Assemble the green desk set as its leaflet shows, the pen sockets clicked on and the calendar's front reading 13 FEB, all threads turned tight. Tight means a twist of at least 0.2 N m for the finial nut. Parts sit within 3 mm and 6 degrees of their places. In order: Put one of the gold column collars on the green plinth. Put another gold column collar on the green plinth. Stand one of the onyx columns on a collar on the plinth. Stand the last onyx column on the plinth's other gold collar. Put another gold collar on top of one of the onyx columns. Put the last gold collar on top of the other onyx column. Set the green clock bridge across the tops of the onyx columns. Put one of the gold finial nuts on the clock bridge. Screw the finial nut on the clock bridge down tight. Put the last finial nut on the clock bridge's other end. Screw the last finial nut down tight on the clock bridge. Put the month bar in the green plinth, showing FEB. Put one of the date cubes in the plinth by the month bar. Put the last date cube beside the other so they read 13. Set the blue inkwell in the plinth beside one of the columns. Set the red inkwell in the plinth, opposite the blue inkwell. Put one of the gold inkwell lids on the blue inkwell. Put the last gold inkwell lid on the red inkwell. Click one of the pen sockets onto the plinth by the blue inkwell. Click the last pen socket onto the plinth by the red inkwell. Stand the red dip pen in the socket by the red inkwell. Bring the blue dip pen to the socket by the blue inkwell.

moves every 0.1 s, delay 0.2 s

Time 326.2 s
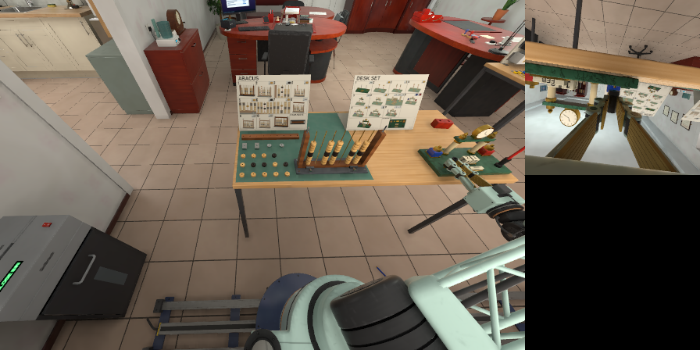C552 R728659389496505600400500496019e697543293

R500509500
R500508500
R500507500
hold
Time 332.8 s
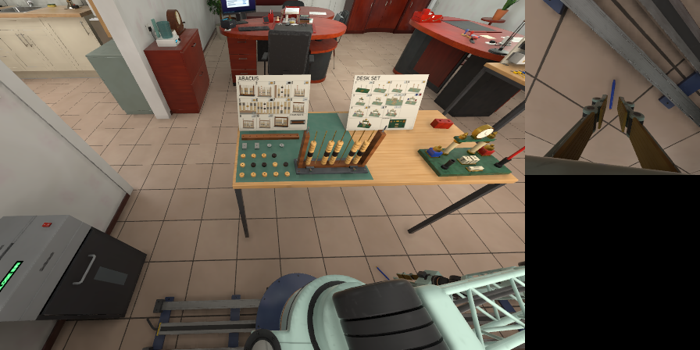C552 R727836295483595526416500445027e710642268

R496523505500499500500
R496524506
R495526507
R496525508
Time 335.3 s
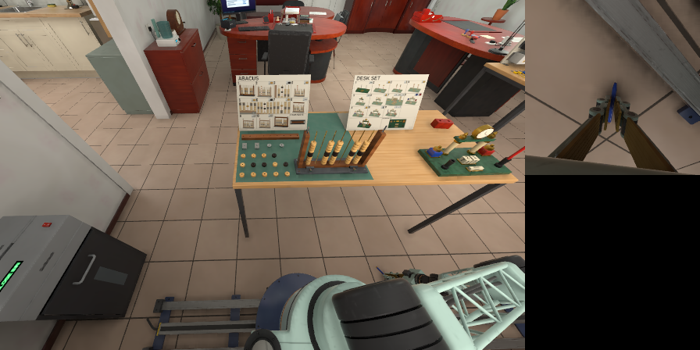C552 R723858301483595526417501444009e701666272

R501470500
R500467500
R500459501500498502500
R499451501502495502500
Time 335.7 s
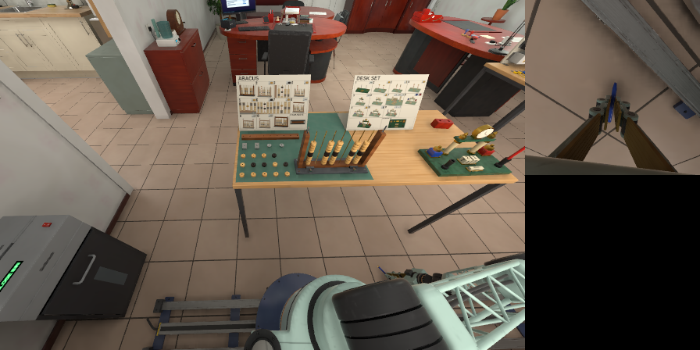C552 R723851301485595526417502444009e704657272

R499445501505491503500
R499444501507488503500
R500443502508487502500
R500443503509486502500
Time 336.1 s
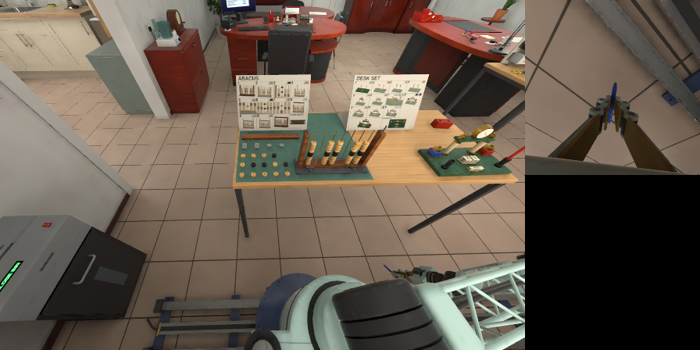C552 R723829300484594529422505438009e712631271

R500443503510486501500
R500444503511486500500
R501444505511487499500
R502444506511487499500
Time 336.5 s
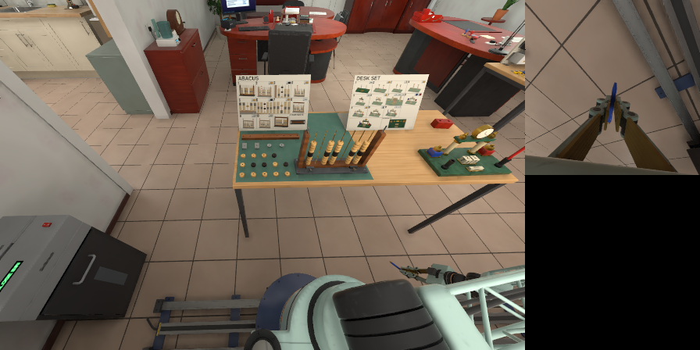C552 R723805301479591536435515425009e715610266

R502444507511486498500
R502444507512486496500
R503444508512487495500
R504444509512487495500
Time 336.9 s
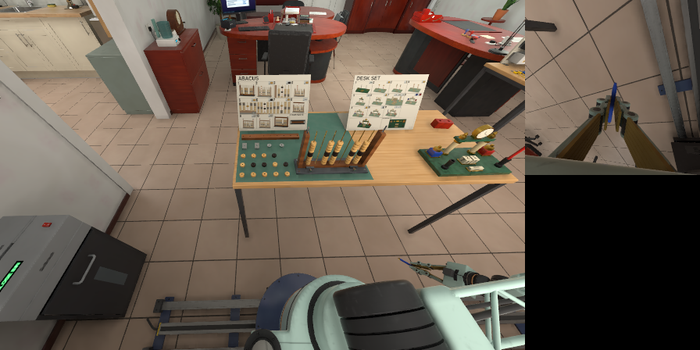C552 R724784303477587543449527418009e715595263

R504444511512486494500
R504445512512486493500
R505445512512487492500
R506445513513487491500
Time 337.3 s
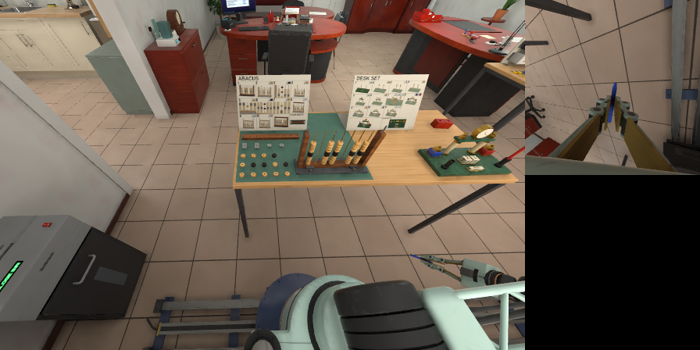C552 R725760307478583552469544416009e713576260

R506444513513487491500
R506445513512487490500
R505445513512487489500
R505445513512488488500
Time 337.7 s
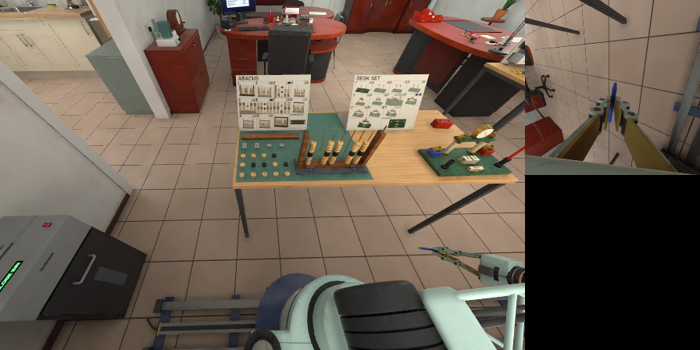C552 R728734313479576561495562421009e709554257

R505445513513488488500
R505445513513488487500
R505445513512488487500
R505444513512488486500
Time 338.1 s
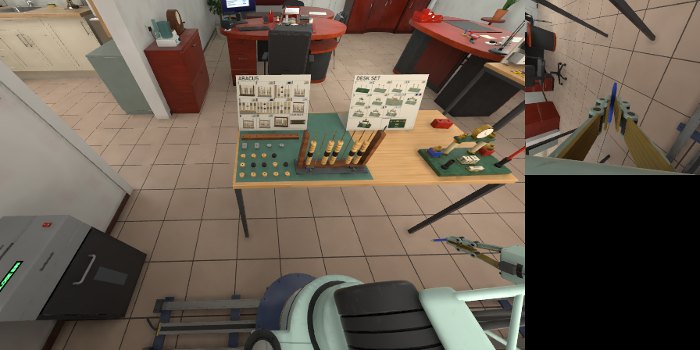C552 R730711318483570569521571433009e703539256

R506445514512489485500
R505445514512489484500
R505445513512489483500
R505444513512489483500
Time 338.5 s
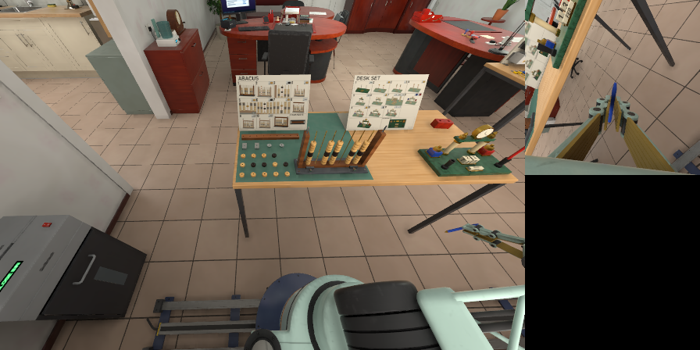C552 R732690323486564575544572447009e697527255

R505445514512489483500
R505445515511489482500
R505446517511490481500
R504447521512490480500
